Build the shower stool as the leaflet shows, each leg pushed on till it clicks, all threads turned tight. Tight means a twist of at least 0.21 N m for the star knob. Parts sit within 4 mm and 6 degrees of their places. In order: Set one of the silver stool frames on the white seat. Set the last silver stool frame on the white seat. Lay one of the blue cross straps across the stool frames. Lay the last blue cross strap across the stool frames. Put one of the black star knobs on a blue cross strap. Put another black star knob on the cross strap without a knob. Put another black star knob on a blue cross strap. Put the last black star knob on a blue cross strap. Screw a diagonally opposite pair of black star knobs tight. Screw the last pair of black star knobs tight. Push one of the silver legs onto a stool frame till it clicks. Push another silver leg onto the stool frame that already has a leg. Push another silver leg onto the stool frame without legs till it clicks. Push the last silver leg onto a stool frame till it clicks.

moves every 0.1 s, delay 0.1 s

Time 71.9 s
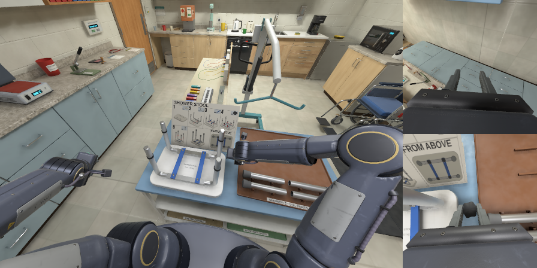C546 R543655358510588547598500479030e583555290 L383630329464577552476547415045e423542235

R449475497491491505500
R447479500494490504500
R446483503497489504500
R444490506500488503500
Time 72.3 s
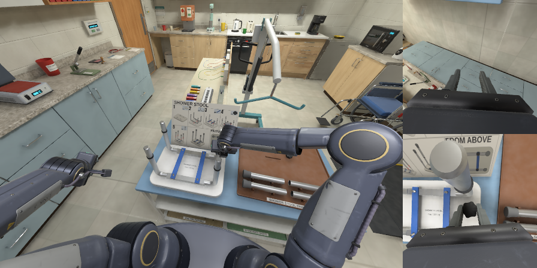C546 R521645358499593537600504493030e578556293 L383630329464577552476547415045e423542235

R444497509503488502500
R446505511505487502500
R446511513508486501500
R450517514511486500500
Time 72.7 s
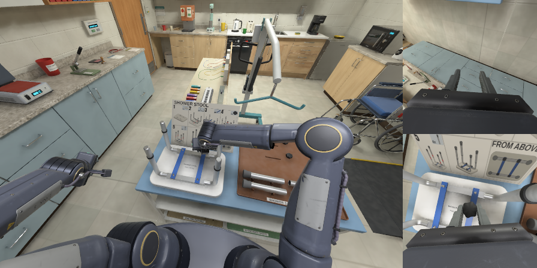C546 R497646362490591539599506512030e567561302 L383630329464577552476547415045e424542235

R452520515512486500500
R461519513511489500500
R472516511509492499500
R482511508506495499500
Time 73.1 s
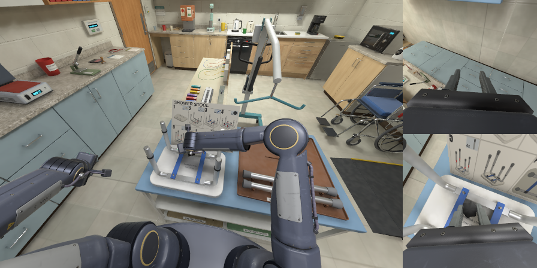C546 R478654369483585550595502530030e553567310 L383630329464577552476547415045e424542235

R489507506504497500500
R496503504
hold
hold
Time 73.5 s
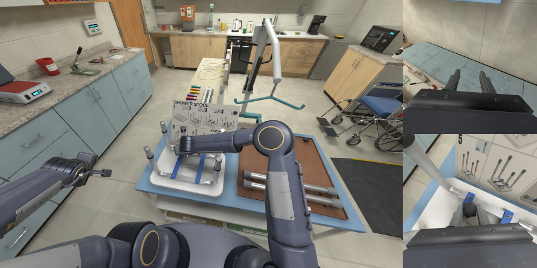C546 R474657371481582554594500533030e548570312 L383630329464577552476547415045e424542235

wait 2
R497501509
R493504519500499500500
R492507520
R494508516500500500500
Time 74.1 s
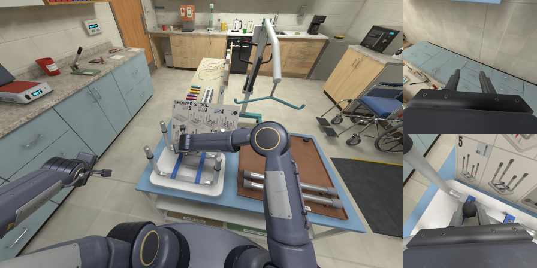C546 R472658377481583553594500534030e545575315 L383630329464577552476547415045e424542235

R496508512
R497509507500500500500
R499511503
R500512500
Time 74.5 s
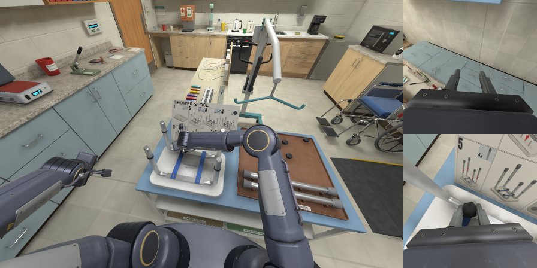C546 R470662381481583553594500534030e543579317 L383630329464577552476547415045e424542235

R501507499
hold
hold
R501503499
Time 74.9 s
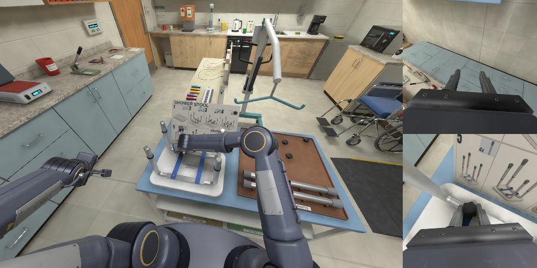C546 R470665381481583553594500534030e543581317 L383630329464577552476547415045e424542235

R501506499500500500515
hold
R500502499
hold
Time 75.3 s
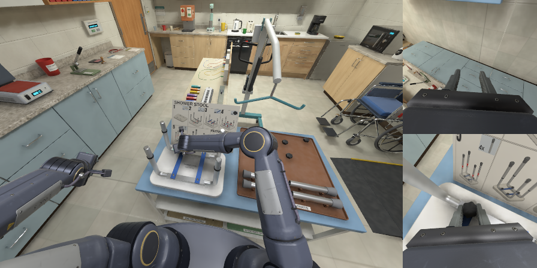C546 R470667382481583553594500534033e542581318 L383630329464577552476547415045e424542235

hold
hold
R502497499
R502489496
R503480494
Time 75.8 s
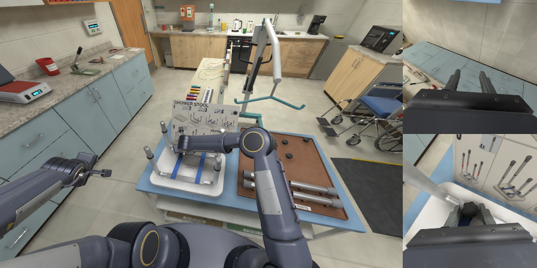C546 R470667381481583553594500534045e542581318 L383630329464577552476547415045e424542235

R503474492
R504473492500501500500
R509471496500503500500
R516472502499505499500
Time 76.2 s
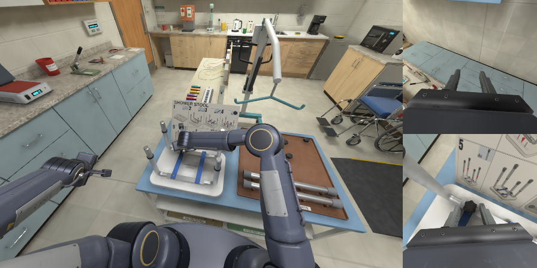C546 R471657379481583553594500534045e545575315 L383630329464577552476547415045e424542235

R526467508498508499500
R533463511497510499500
R539461511497512498500
R541463509497512498500
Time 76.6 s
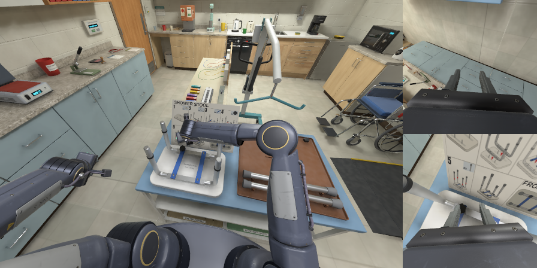C546 R481644382488584553597499523045e551569311 L383630329464577552476547415045e424542235

R544466507497512498500
R547468507498513498500
R550471504498512498500
R552475501498512498500
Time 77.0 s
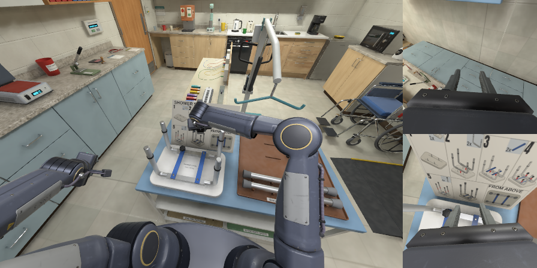C546 R499629385500586550600497506045e558564307 L383630329464577552476547415045e423542235

R554481499499511498500
R554486496499510498500
R557491495499510498500
R557496493500510498500
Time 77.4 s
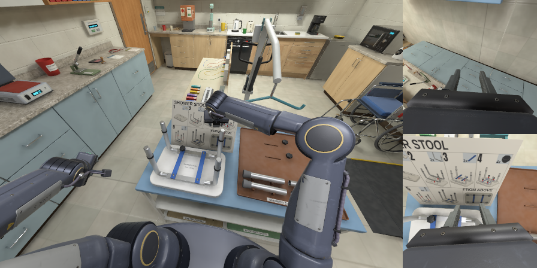C546 R521621385510587548599495490045e568558300 L383630329464577552476547415045e423542235

R556502492500509498500
R556505491500508499500
R555509490500507499500
R555512490501507499500
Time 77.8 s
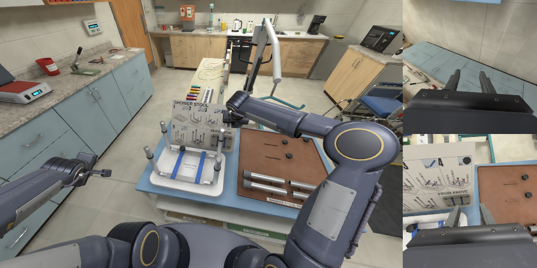C546 R545621382518587546597492477045e578555292 L383630329464577552476547415045e423542235

R552515491502507499500
R551517491502507499500
R551520491501506499500e520502488
R550521492502505500500
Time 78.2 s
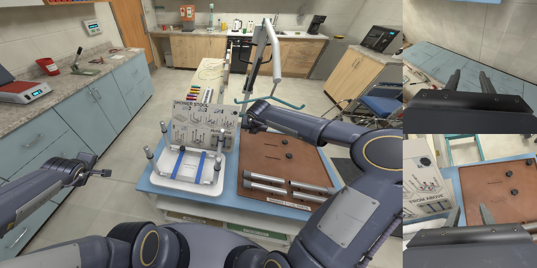C546 R567628378524586545594492467045e586554285 L383630329464577552476547415045e423542235

R551523492502505500500
R550524492503504500500
R548524494503503500500
R547525494503503500500
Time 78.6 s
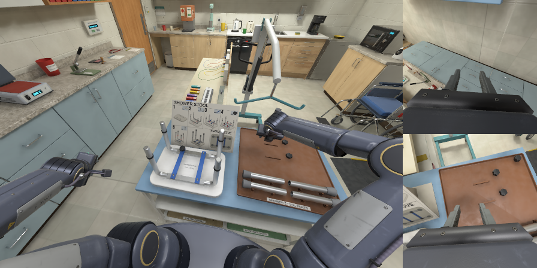C546 R589638375527585546591493460045e594556280 L383631329464577552476547415045e423542235

R547526495503503500500
R547528496504503501500
R546528497504502501500
R546529498504501501500
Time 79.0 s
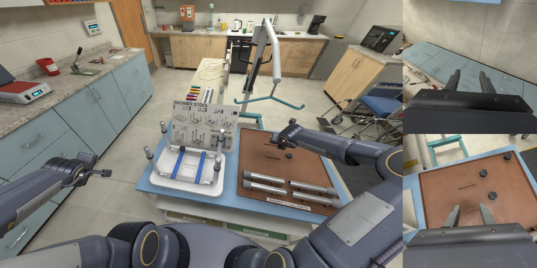C546 R608650374528583548590495456045e600560279 L383631329464577552476547415045e423542235

R543528499503501501500
R542528499503501501500
R535524500
R526519500502500500500
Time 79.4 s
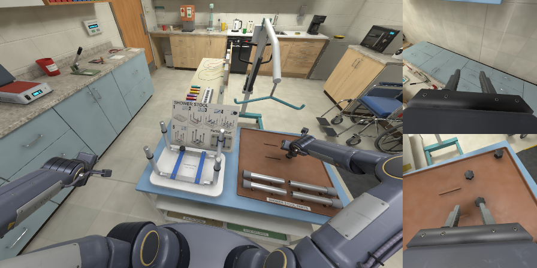C546 R627662373528581552589499454045e608568280 L383630329464577552476547415045e423542235

R516514501
R510510500
R504504500
hold
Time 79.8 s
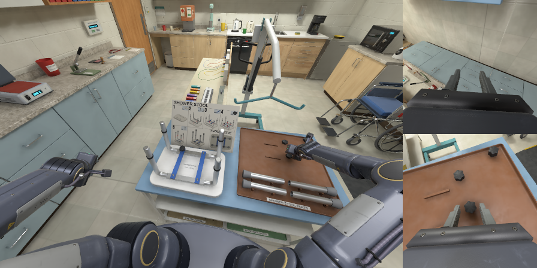C546 R635669374528580553589500454045e612574281 L383630329464577552476547415045e423542235

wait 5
R499499500
hold
hold
hold
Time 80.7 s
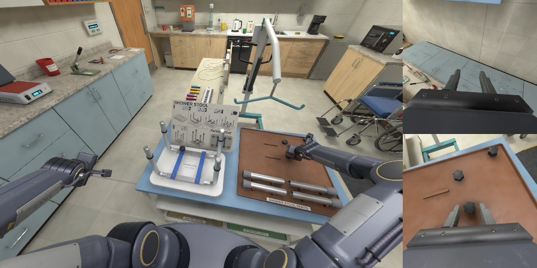C546 R635670374528580553589500454045e612574281 L383630329464577552476547415045e423542235

R499506502
R499513506
R500518506
R501518504
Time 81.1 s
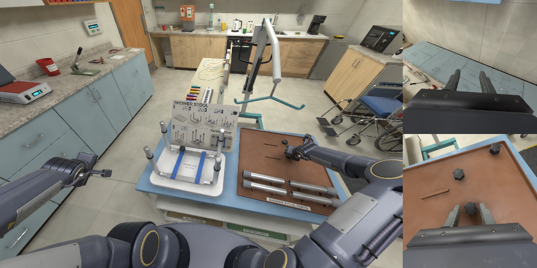C546 R635673376528580553589500454045e612576283 L383630329464577552476547415045e423542235

R501515502
R501512502
R501508501
hold
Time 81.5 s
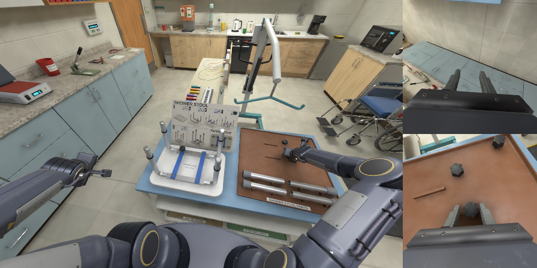C546 R636680377528580553589500454045e612581287 L383630329464577552476547415045e423542235

hold
R500499499500500500460
R500499499500500500460
R500499499500500500460
hold
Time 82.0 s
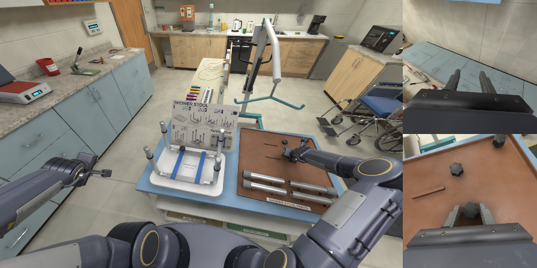C546 R636681377528580553589500454045e612582287 L383630329464577552476547415045e423542235

R499499499500500500460
hold
hold
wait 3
R498487499
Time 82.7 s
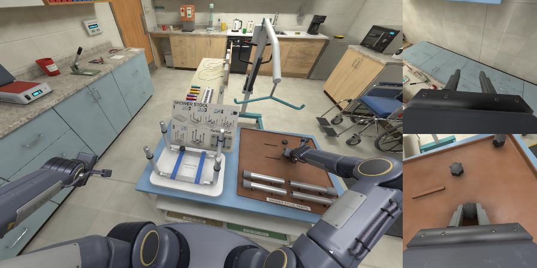C546 R636680377528580553589500454030e612582287 L383630329464577552476547415045e423542235

R493475497
R478469493
R462472488
R453472486499500500500
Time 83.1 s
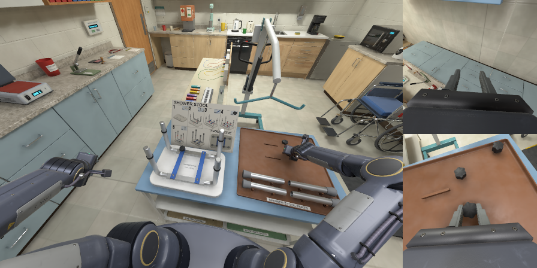C546 R632673376527580553589500454030e610575285 L383630329464577552476547415045e423542235

R450473485498500500500
R451473485496500499500
R451474485494500498500
R450474485491499498500
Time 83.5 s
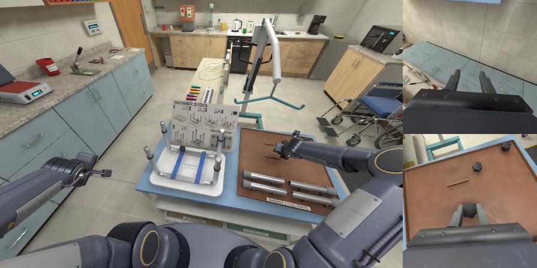C546 R609660369529582550589497454030e598559281 L383630329464577552476547415045e423542235

R450475485489499497500
R449473484487499497500
R450474485487499497500e484493504
R450475486488499497500
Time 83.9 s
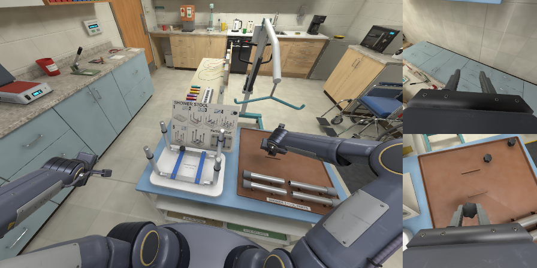C546 R588649363532587537589486457030e591554280 L383631329464577552476547415045e423542235

R449476487489499497500
R449475488491499498500
R448476489493499499500
R448477490495499499500
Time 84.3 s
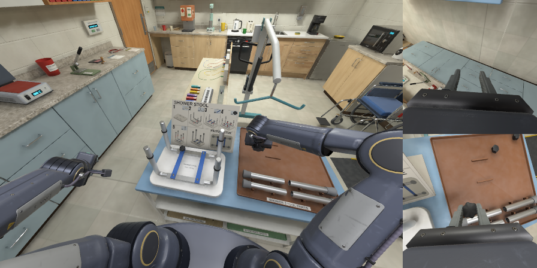C546 R569639359534590526589477461030e585552283 L383630329464577552476547415045e423542235

R448478491497499500500
R447480492499499500500
R445482494500499501500
R444487496502498501500
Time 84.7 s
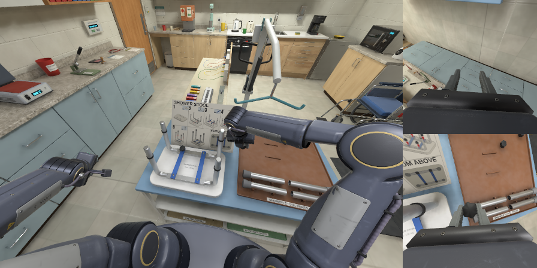C546 R547630356535591522589475463030e575551288 L383630329464577552476547415045e423542235

R443491497504498502500
R443499500507499503500
R446508503508499503500
R449522506510498504500
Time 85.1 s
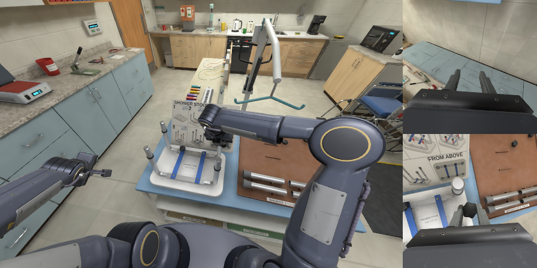C546 R523627355532591527591479464030e563551293 L383630329464577552476547415045e424542235

R456532509512498504500
R466542511513498505500e476516518
R474546512514498505500e479518518
R484542510512499504500e482516514
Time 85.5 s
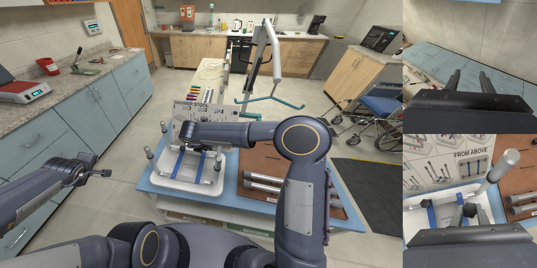C546 R503639359527587542592489463030e551557301 L383630329464577552476547415045e424542235

R491535508509499503500e485513511
R496524507506499503500
R499515505504499502500
hold
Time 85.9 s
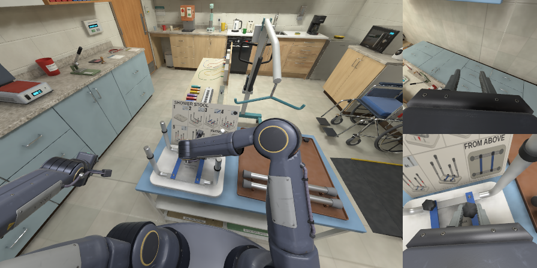C546 R498655364522581554593499464030e544563306 L383630329464577552476547415045e424542235

R501502500
hold
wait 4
R502498499
hold
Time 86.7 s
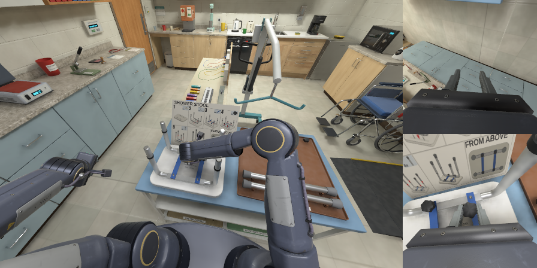C546 R498657365522580555593500464030e544564307 L383630329464577552476547415045e424542235

R502499499
hold
hold
R505502509
R509505519501500500500
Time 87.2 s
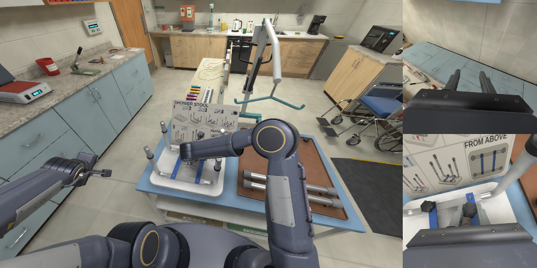C546 R499657365522580555593500464030e544563306 L383630329464577552476547415045e424542235

R510507522
R508507518
R506509512
R504510507
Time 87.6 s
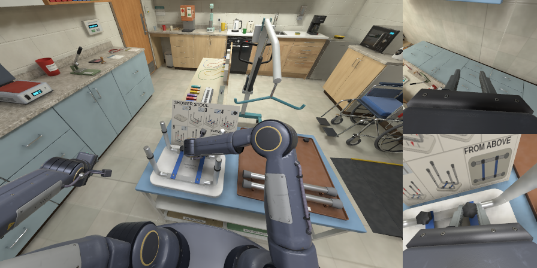C546 R502660373522580556593500464030e545567309 L383630329464577552476547415045e424542235

R503511503
R502511500
R501507499
hold
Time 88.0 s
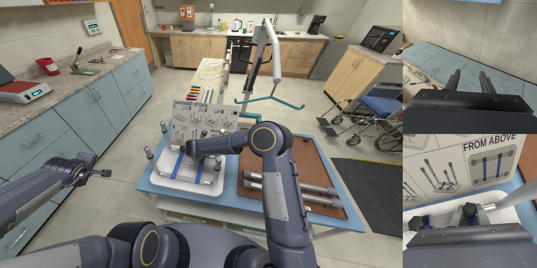C546 R503664375522580556593500464030e545570311 L383630329464577552476547415045e424542235

hold
hold
R500503499
R500506499500500500515
hold
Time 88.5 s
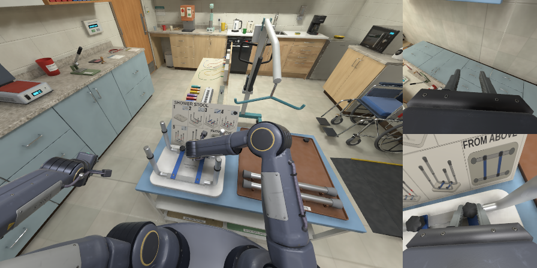C546 R503666375522580556593500464030e544571312 L383630329464577552476547415045e424542235

hold
R501503499
hold
hold
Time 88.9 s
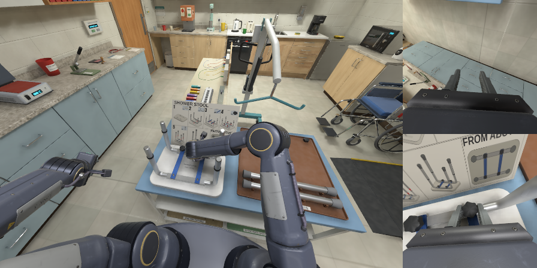C546 R503667375522580556593500464043e544571312 L383631329464577552476547415045e424542235

R500496498
R499488496
R498480493
R498475491
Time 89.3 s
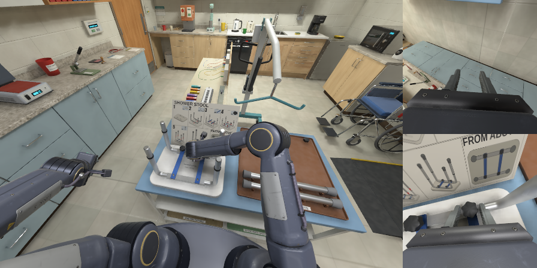C546 R502664374522580556593500464045e544569311 L383630329464577552476547415045e424542235

R499473491499500500500
R499470497498501499500
R500466504497503499500
R505460513496504499500
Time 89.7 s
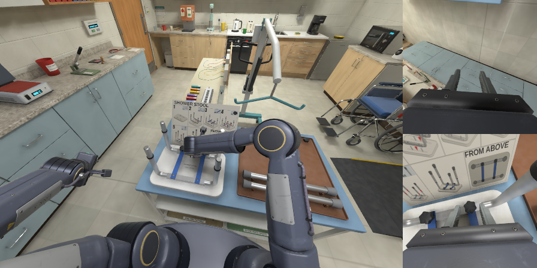C546 R502654372522581555593499464045e546565308 L383630329464577552476547415045e424542235

R511455519494504498500
R519454524494505498500
R525456527495506498500
R535464527495505498500
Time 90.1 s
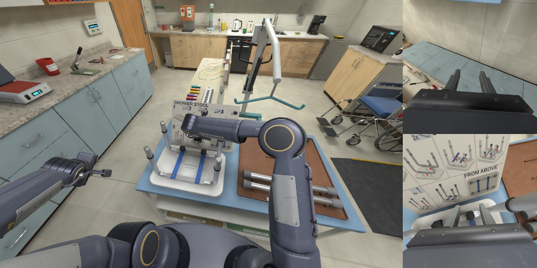C546 R507634382528584546590493457045e549563307 L383630329464577552476547415045e424542235

R541474524496504498500
R549482522497505498500
R554490519498505498500
R555499515498504498500
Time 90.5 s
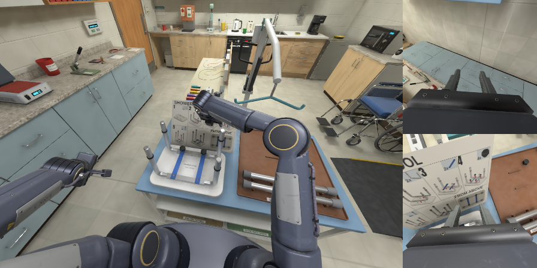C546 R523624391533586539587488452045e553565308 L383630329464577552476547415045e424542235

R557505512499504498500
R558510510500504499500
R557513507501503499500
R556516506502503499500
